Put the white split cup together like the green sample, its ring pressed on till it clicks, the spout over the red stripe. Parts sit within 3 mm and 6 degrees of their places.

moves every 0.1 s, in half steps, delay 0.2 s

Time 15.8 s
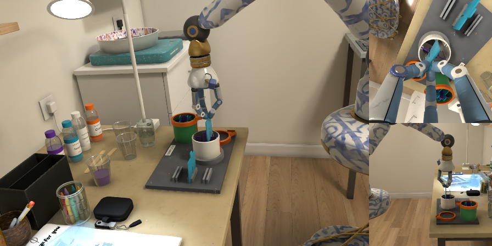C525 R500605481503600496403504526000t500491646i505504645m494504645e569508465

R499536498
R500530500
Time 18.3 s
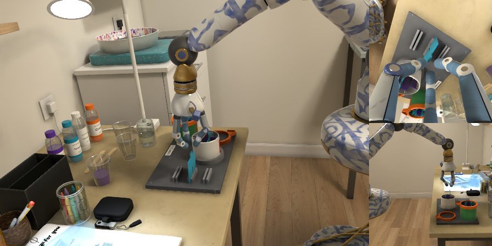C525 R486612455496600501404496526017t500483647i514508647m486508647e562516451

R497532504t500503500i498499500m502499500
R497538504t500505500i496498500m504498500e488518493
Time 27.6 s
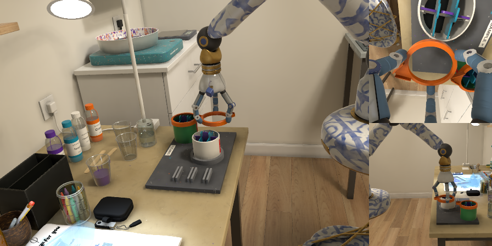C525 R506614499500600500424500565084t500449646i544526646m458525646e567509467

R474504444500522500500
R484504466500514500500
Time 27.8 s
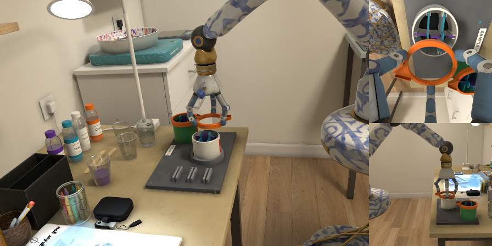C525 R501613488500600500434500575084t500449646i544526646m458525646e565511459

R492502484
R497500495
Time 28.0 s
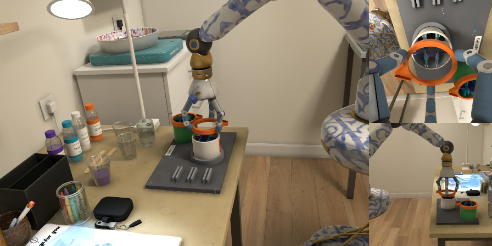C525 R499614484500600500439500579084t500449646i544526646m458525646e565512458

hold
hold
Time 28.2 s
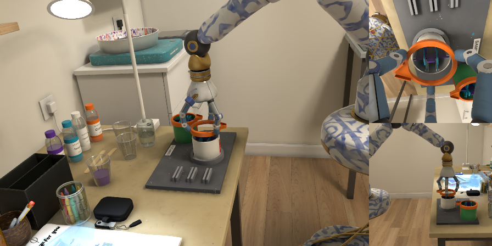C525 R498614482500600500441500581084t500449646i544526646m458525646e565513456

R504510503501504506500
R506518504501510511500
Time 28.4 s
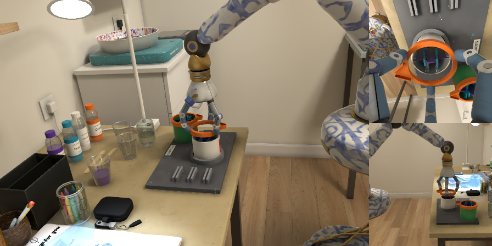C525 R498614482500600500441500581084t500449646i544526646m458525646e565513456

R507520501501508513500
R504518500503502512500i443464465
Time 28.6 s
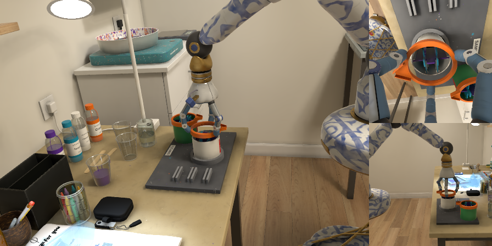C525 R498615482497600500443498582084t500449646i544526646m458525646e565512456

R500512500
R494506501
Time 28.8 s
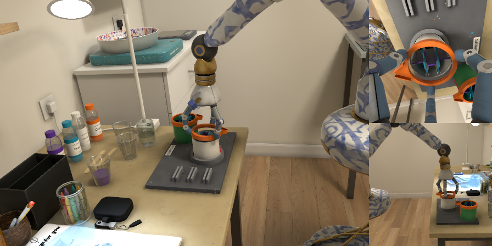C525 R499618482492600501445494583084t500449646i544526646m458525646e567511456

R492506502498500492500
R496508500498500486500
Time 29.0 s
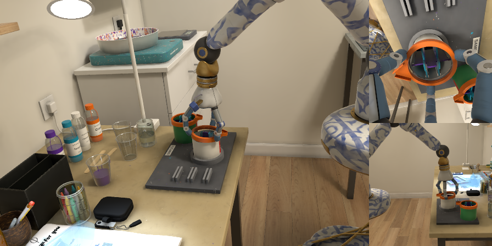C525 R499619482491600502445493583085t500449646i544526646m458525646e567511456

R498512501499500487500
R500516500498500490500
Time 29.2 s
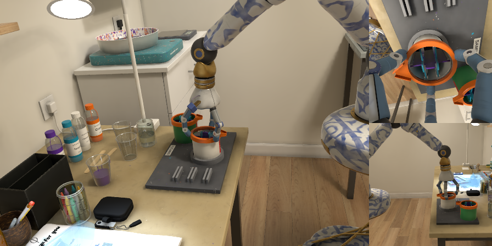C525 R498619482495600501445496583085t500449646i544526646m458525646e565513456

R500516500
R500522500
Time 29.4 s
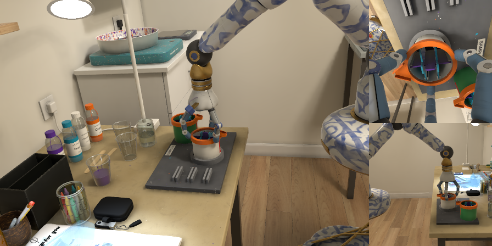C525 R498620482499600501445499583085t500449646i544526646m458525646e562515456

R500526500i443466465
R500530500
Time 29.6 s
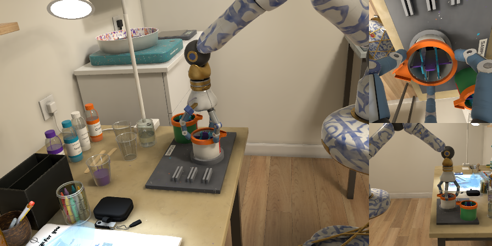C525 R498621482500600500445500583084t500449646i544526646m459525646e561516457

hold
R500528500501500497500
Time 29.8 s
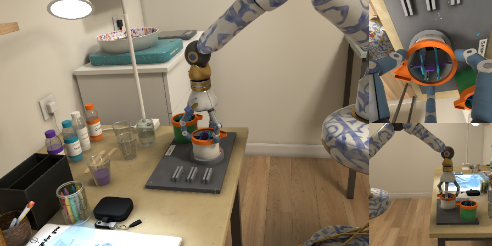C525 R498621482500600500445500583084t500448646i544526645m459525645e561516457

hold
hold
R502522499
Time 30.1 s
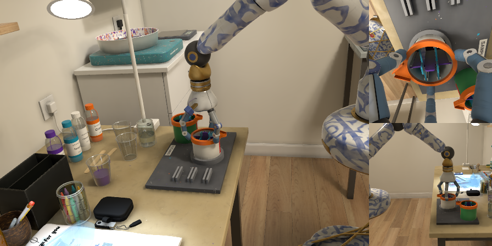C525 R498621482500600500445500583084t500448646i544526645m459525645e561517457

R502514499t500539490i453473480m545473479
R502508499t500514499i482490498m517490497
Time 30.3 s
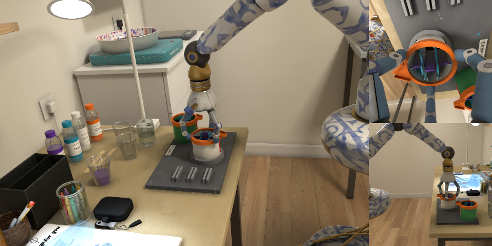C525 R498621482501600500445500583084t500448646i544526645m458525646e561517457

R500504500t500499500i500500501m500500501
R500502500t500498500i501500500m499500500
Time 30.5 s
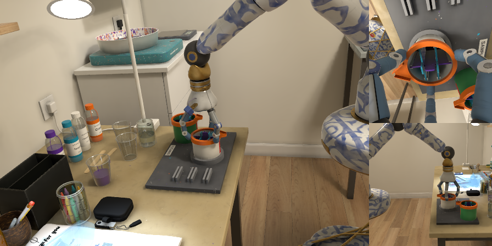C525 R498621482501600500445500583085t500448646i544526646m458525646e561516457

Rt500498500i501500500m499500500
R502500499t500499500i501500500m499500500
R502498499t500496500i503502500m495503500
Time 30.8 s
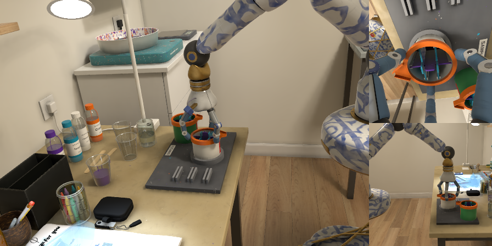C525 R498621482501600500445500583090t500445646i546527646m456526646e561516457

R500490500t500490500i509505500m488506500
R500476500t500488500i514508500m486508500
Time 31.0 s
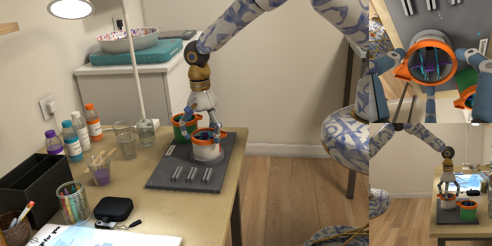C525 R498621482501600500445500583092t500444646i548527646m455527646e561516456

R500454500t500491500i509506500m490505500
R500434500t500496501i504502500
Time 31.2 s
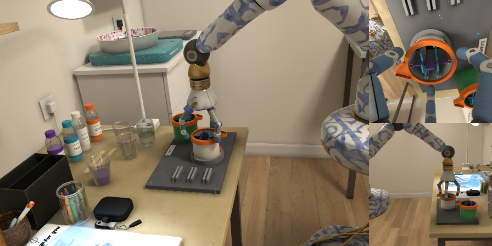C525 R498619482501600500445500583104t500439646i552530646m449530646e562516457

R498420501
R498420501
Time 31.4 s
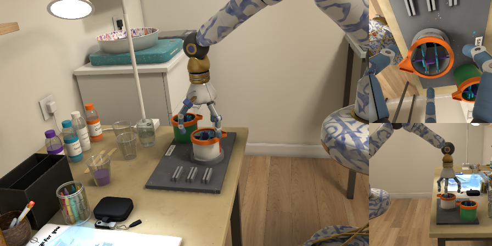C525 R498613482501600500445500583118t500433646i559534646m443533646e563514457

R500436500
R500456500
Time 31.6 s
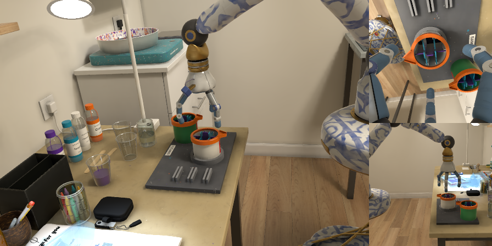C525 R498602482501600500445500583118t500432647i559534646m442533646e568509457

R498478501
R500494500
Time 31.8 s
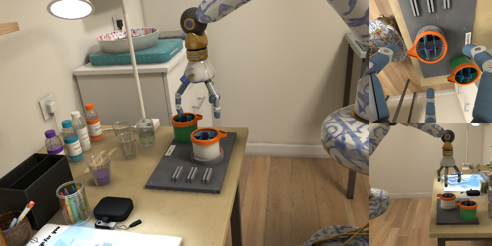C525 R498598482501600500445500583118t500432647i559534646m442533646e569509457

hold
hold
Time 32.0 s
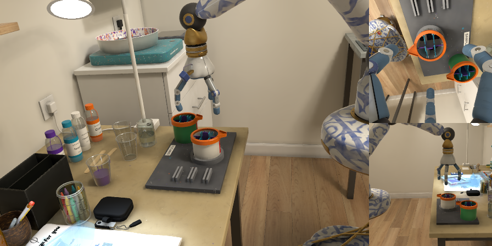C525 R498596482501600500445500583118t500432647i559534646m442533646e570508457

hold
hold
